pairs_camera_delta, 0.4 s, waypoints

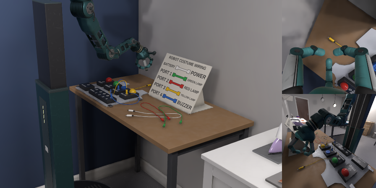R 36 -174 2632, 24 84 49, -77 47 -43, 25, tips 0 -21 136, 18 10 136, -18 10 137. Base. Camera 825, 0 -94 -33

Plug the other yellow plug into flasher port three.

position x=+3 y=+52 z=+20 rotation rx=+0.1 ry=-0.7 rz=-0.3 grip=+1 index index_x=+0 index_y=+0 index_z=+0 middle middle_x=+0 middle_y=+0 middle_z=+0 | base forward=+0 left=+0 turn_left=+0.0
